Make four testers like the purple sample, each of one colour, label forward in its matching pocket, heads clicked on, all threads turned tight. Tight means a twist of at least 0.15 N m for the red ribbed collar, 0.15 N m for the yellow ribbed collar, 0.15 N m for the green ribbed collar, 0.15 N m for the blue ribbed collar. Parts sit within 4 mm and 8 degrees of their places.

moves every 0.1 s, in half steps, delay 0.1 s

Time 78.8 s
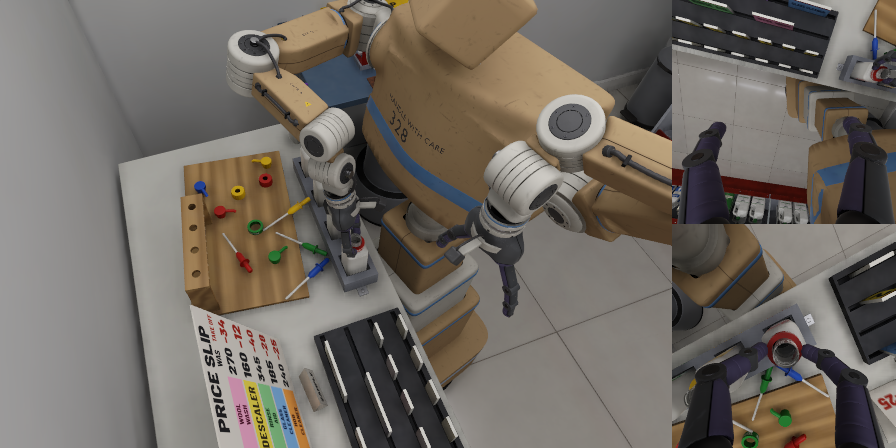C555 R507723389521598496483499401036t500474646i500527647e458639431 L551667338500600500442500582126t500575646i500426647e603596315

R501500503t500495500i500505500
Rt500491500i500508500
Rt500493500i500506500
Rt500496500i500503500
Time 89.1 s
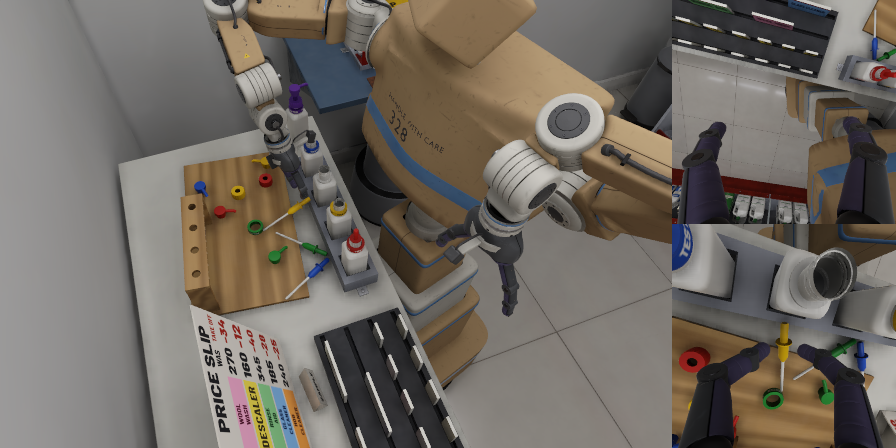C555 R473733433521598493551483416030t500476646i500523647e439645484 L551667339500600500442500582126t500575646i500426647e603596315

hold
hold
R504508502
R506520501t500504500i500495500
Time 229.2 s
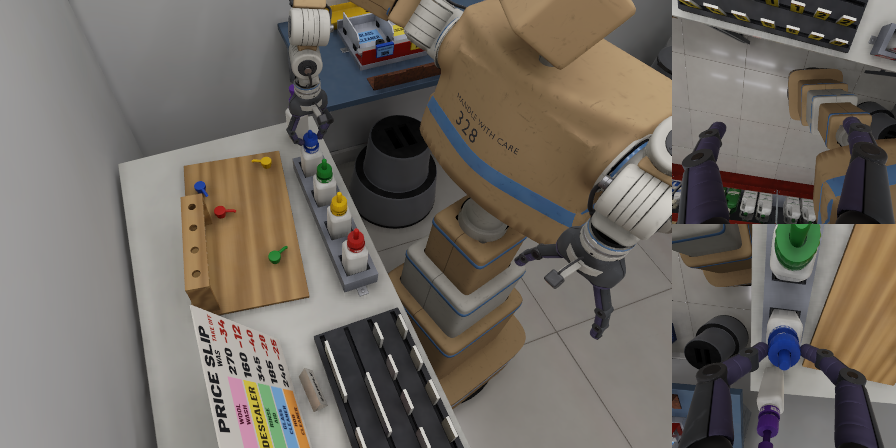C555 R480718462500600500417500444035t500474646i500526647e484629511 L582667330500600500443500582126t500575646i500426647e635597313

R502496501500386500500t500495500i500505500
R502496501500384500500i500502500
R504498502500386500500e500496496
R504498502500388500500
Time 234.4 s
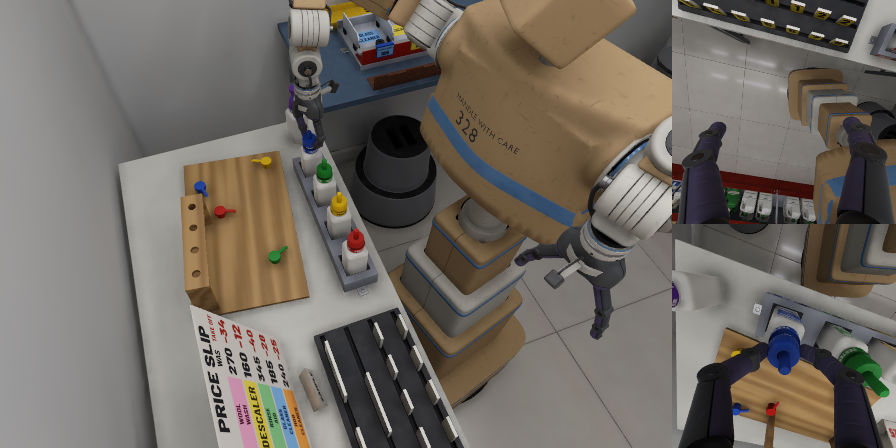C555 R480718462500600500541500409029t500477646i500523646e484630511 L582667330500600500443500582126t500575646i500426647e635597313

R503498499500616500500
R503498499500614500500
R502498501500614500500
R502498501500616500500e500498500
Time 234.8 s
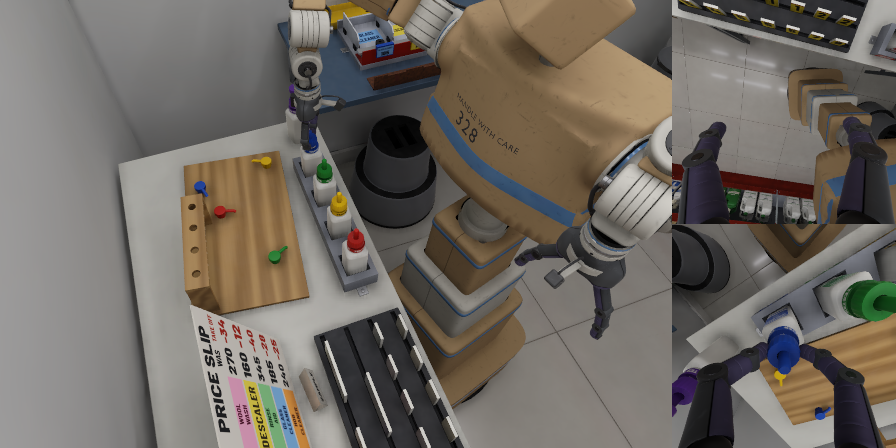C555 R480718462500600501458501409029t500477646i500522646e484630511 L582667330500600500443500582126t500575646i500426647e635597313

R503498499499614502500
R502498501499606502500t500512496i500483494
R504498502500562500500t500504499i500494499
R502496501500508500500t500499500i500501500
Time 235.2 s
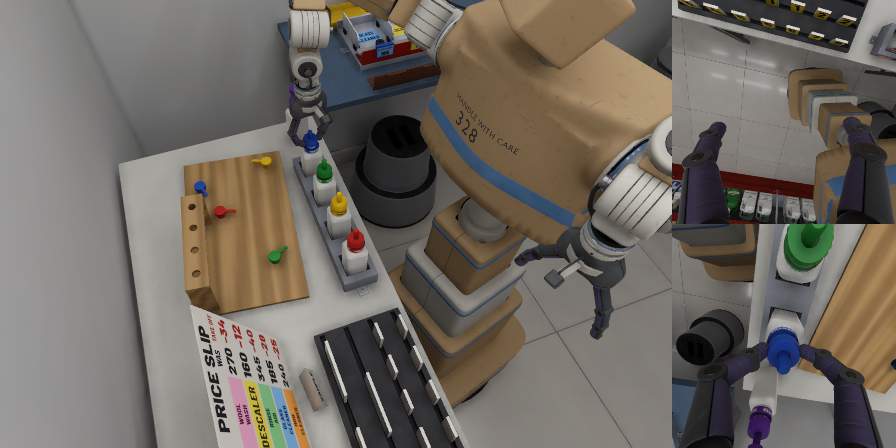C555 R480719462500600500407500464029t500477646i500523646e484630511 L582667330500600500443500582126t500575646i500426647e635597313

R502496501500450500500t500497500i500503500
R502498501498408499500t500495500i500505500e502494496
R503498499498392499500t500493500i500507500
R502496501499390502500t500495500i500505500
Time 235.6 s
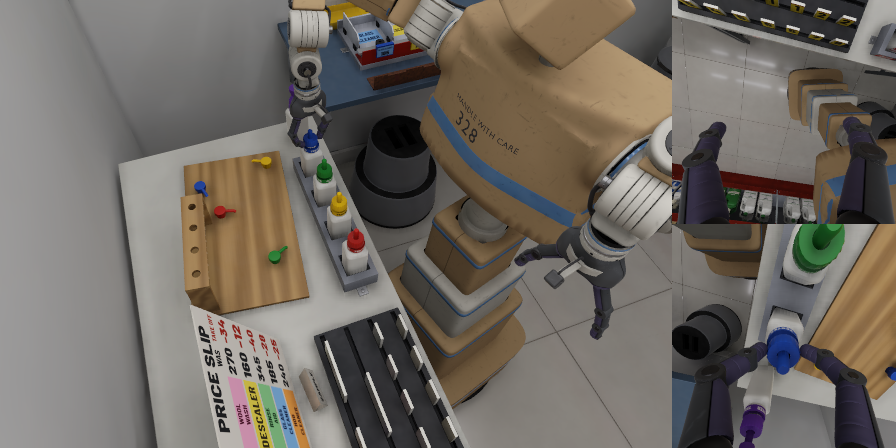C555 R480718462501600500438500421040t500471646i500528647e484629511 L582667330500600500443500582126t500575646i500426647e635597313

R504498502499388502500t500498500
R504498502500388500500e500494496
R502498501500384500500
R503496499500386500500
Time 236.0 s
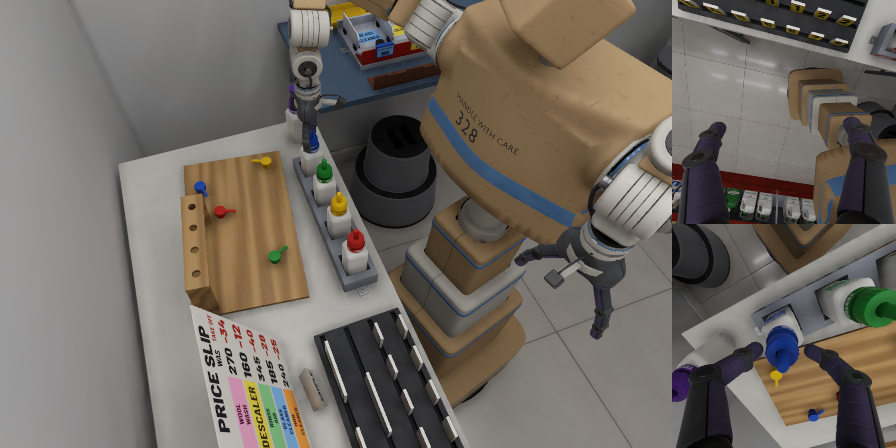C555 R480719462500600500507500400045t500469646i500530647e484629511 L582667330500600500443500582126t500575646i500426647e635597313

R503496499500388500500
R502498501500388500500e499496493
R502498501499386502500
R502496501499386502500
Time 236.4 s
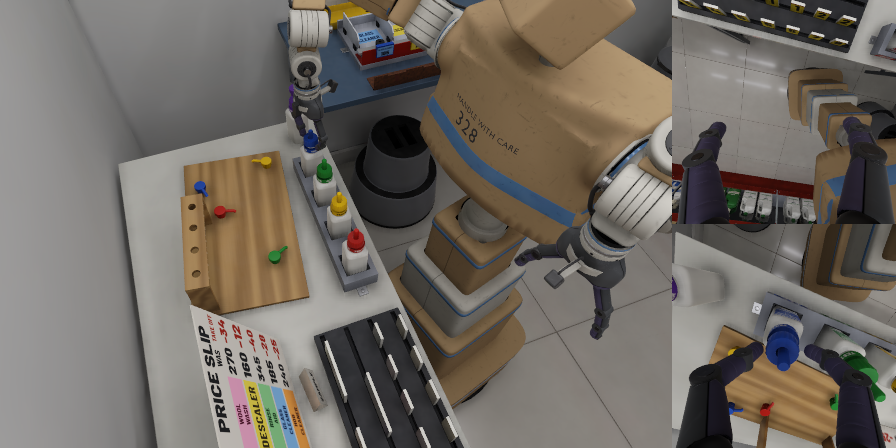C555 R480719462501600500579500438045t500469646i500531647e484629511 L582667330500600500443500582126t500575646i500426647e635597313

R502496501500388500500e500494496
R502498501502386501500
R503498499499386502500
R504498500500384500500
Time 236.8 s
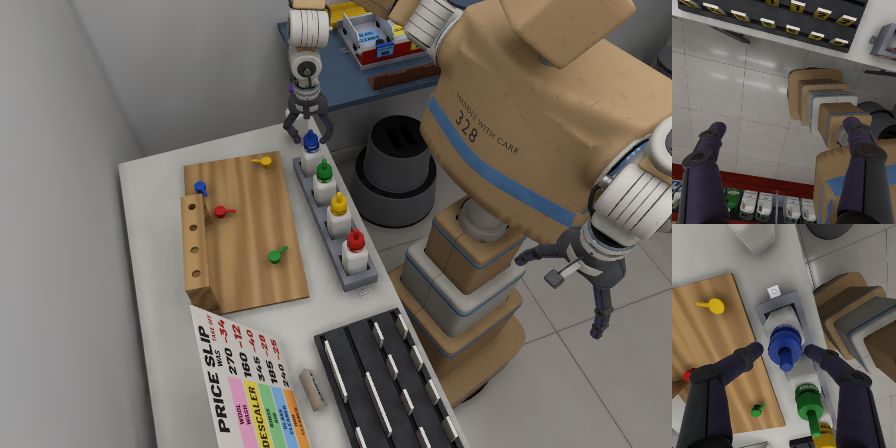C555 R480719462500600500596500528045t500469646i500531647e484629511 L582667330500600500443500582126t500575646i500426647e635597313

R504496502500388500500e501494494
R502496501500386500500
R502498501499388502500
R502498501500388500500
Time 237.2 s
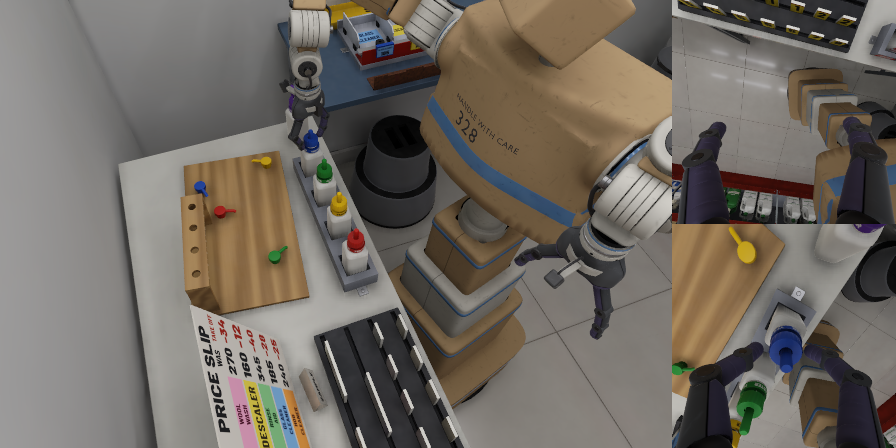C555 R480718462500600500553500585045t500469646i500531647e484628511 L582667330500600500443500582126t500575646i500426647e635597313

R502498501500388500500e500494496
R502496501500388500500
R504496502500388500500
R504498500500386500500t500505500i500495500
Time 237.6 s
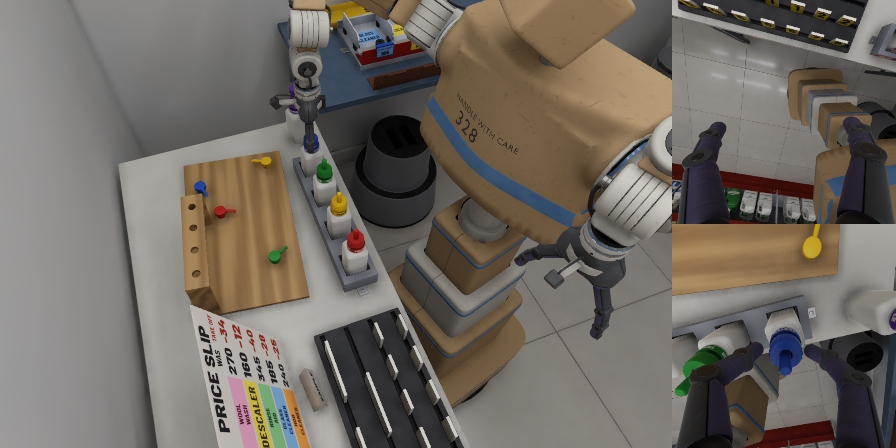C555 R480718462500600500472500596045t500469646i500531647e484628511 L582667330500600500443500582126t500575646i500426647e635597313

R503498499500388500500e499494497
R502498501500394500500t500505500i500495500
R502496501498432499500t500505500i500495500
Rt500505500i500495500
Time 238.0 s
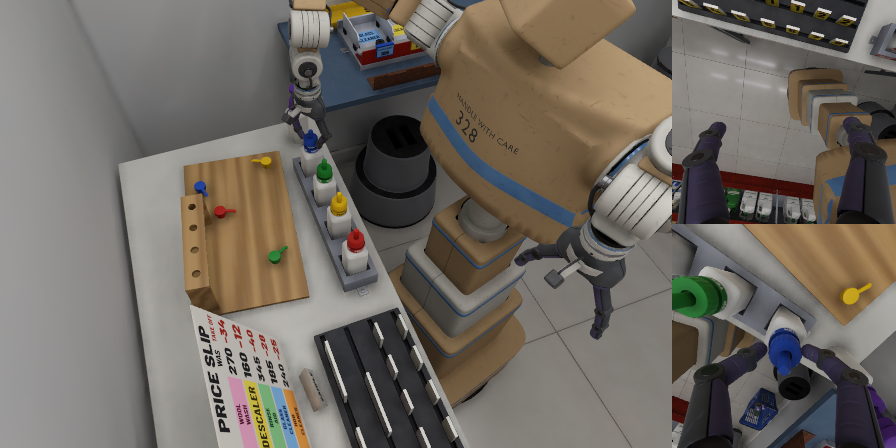C555 R480719462500600500413500549035t500474646i500526647e484628511 L582667330500600500443500582126t500575646i500426647e635597313

Rt500505500i500498500
Rt500505498i500492497
Rt500510496i500483494
R502498501499506502500t500515494i500474490
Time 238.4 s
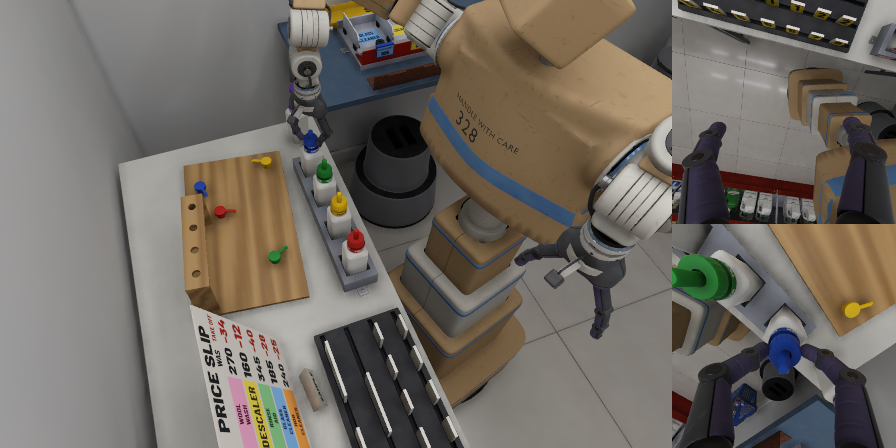C555 R480718462501600500411501546031t500477646i500525647e484628511 L582667330500600500443500582126t500575646i500426647e635597313

R502498501500544500500t500518493i500472489
R503498499500586500500t500519493i500471488e499496493
R503496499502606501500
R503496499502612501500
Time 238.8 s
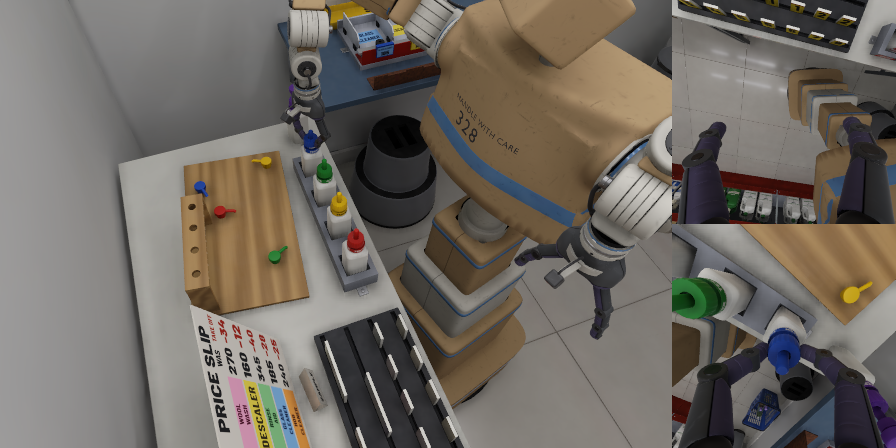C555 R480719462500600500437500578029t500477646i500523646e484627510 L582667330500600500443500582126t500575646i500426647e635597313

R502498501500612500500
R502498501499610502500e500500500
R504498502500610500500
R504498500500612500500
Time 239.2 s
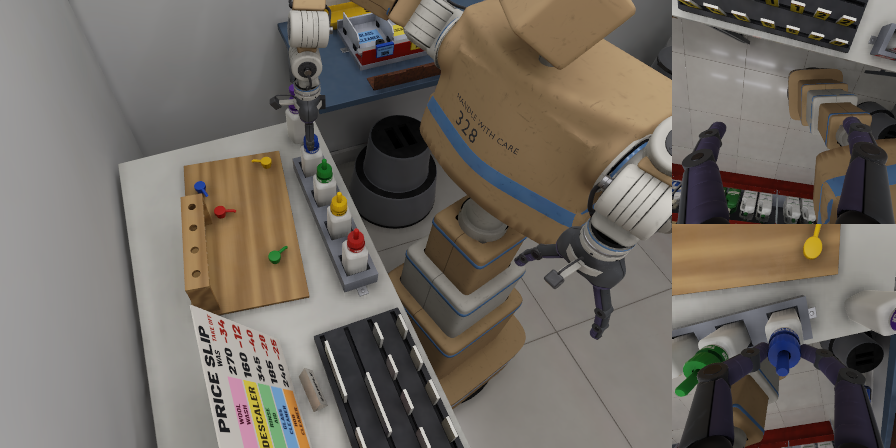C555 R480719462500600500514500599029t500477646i500523646e484628511 L582667330500600500443500582126t500575646i500426647e635597313

R503498499500612500500e497502497
R502498501500612500500
R502498501500610500500
R502498501500610500500e499498497
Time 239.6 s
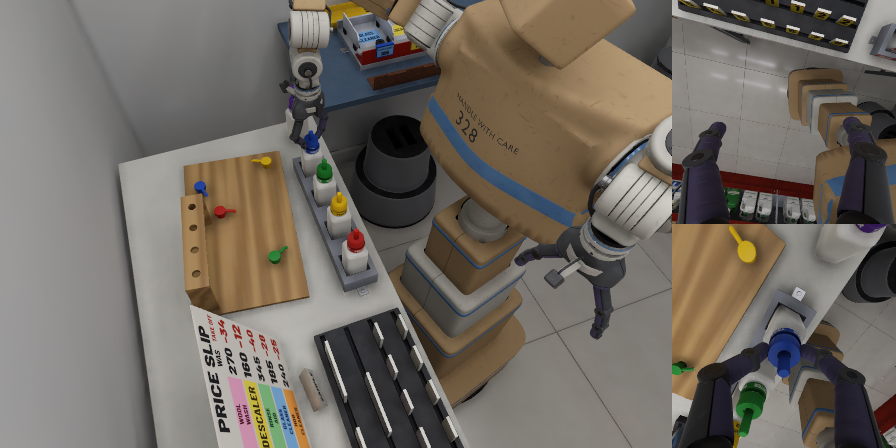C555 R480719462500600500588500548029t500477646i500523646e484629511 L582667330500600500443500582126t500575646i500426647e635597313

R502498501500610500500
R502496501500610500500
R504498502500610500500e500500496
R504498500500610500500
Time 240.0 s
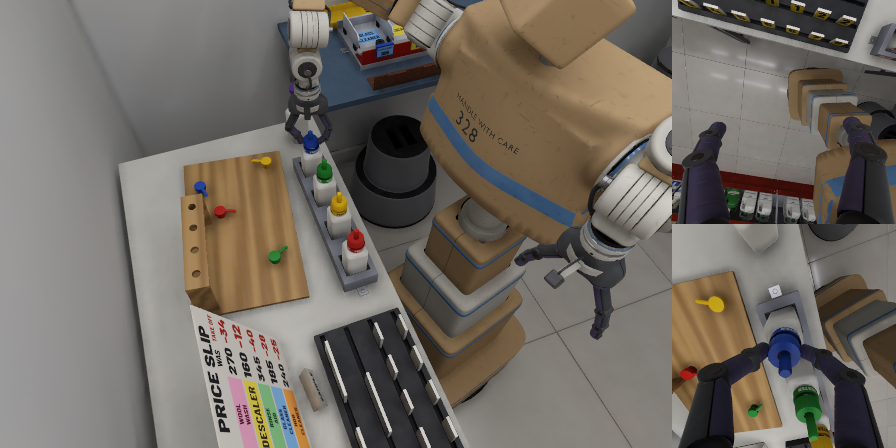C555 R480719462500600500598500479029t500477646i500523646e484629511 L582667330500600500443500582126t500575646i500426647e635597313

R503496499500610500500
R502498501500606500500
R502498501500588500500e499498497
R503498499500564500500
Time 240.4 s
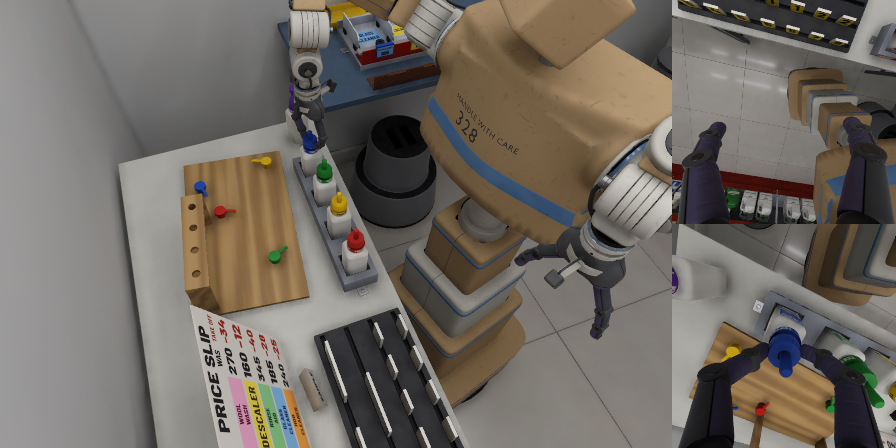C555 R480719462500600500549500413029t500477646i500523646e484629511 L582667330500600500443500582126t500575646i500426647e635597313

R503498499500556500500
R504496500498554499500
R504498502498552499500
R502498501500552500500
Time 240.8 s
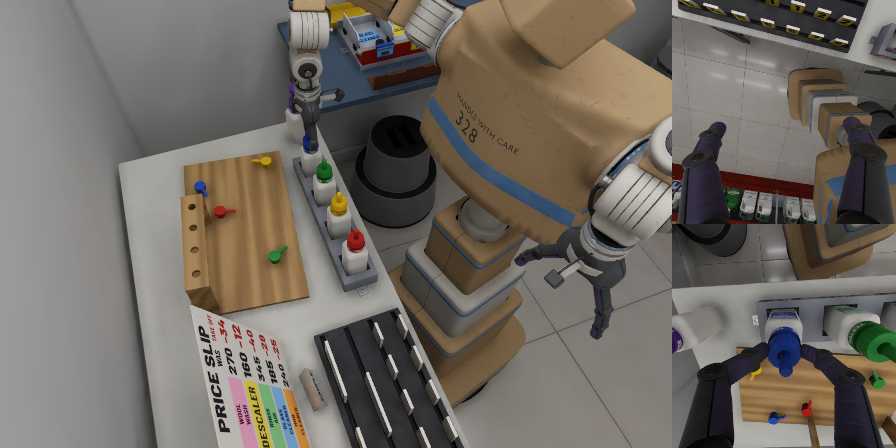C555 R480719462500600500516500401029t500477646i500523646e484630511 L582667330500600500443500582126t500575646i500426647e635597313

R503496499500552500500
R503496499500552500500e500494496
R502496501500552500500
R503496499499552502500
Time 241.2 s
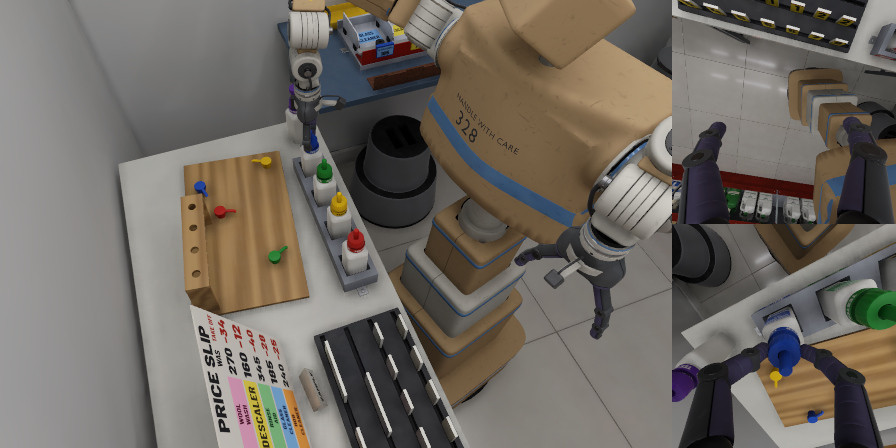C555 R480719462500600501477501403029t500477646i500523646e484629511 L582667330500600500443500582126t500575646i500426647e635597313

R503498499499552502500
R502498501500552500500
R502496501498552499500
R502496501498552499500
